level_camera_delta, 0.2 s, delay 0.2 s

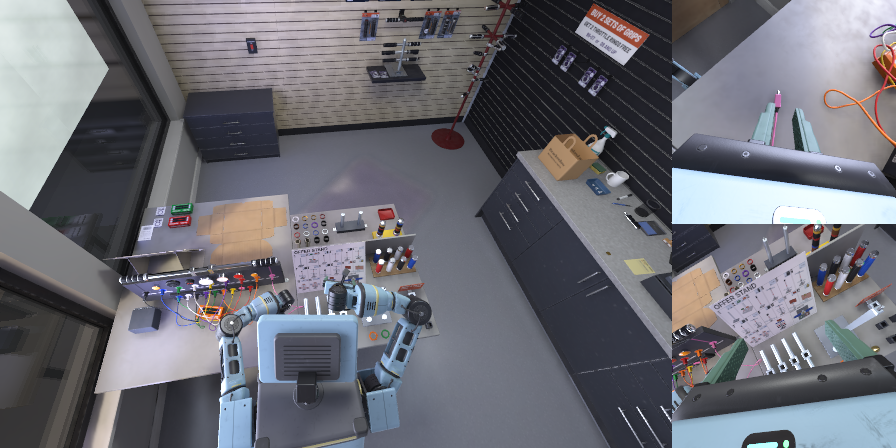R 57 1164 497, 9 75 65, 99 1 -14, 108. L -307 1549 410, -48 78 -39, -63 0 77, 26. Base. Camera 1642, 3 82 57, 100 -3 0

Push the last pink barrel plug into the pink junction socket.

R500500500 L484549479501491500500 B500500500
